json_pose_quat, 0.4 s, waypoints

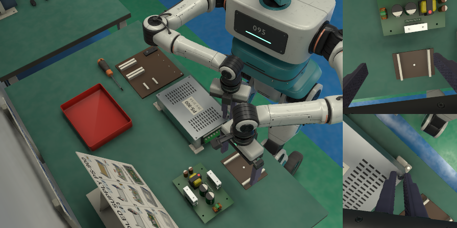R 337 25 84, 0 0 -100, -33 94 0, 15. L 519 192 168, 0 0 -100, -25 -97 0, 128. Base. Camera 1035 475 1267, -40 -43 -81, -65 75 -8
{"right": {"position": [0.337, 0.025, 0.084], "rotation": [0.000, 0.166, -0.986, -0.001], "gripper": 0.015}, "left": {"position": [0.519, 0.192, 0.168], "rotation": [0.002, 0.992, -0.128, 0.000], "gripper": 0.128}, "base": [0.000, 0.000, 0.000]}

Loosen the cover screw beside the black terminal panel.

{"right": {"rotation": [0.000, -0.312, -0.950, -0.001]}, "left": {"position": [0.519, 0.191, 0.168]}}
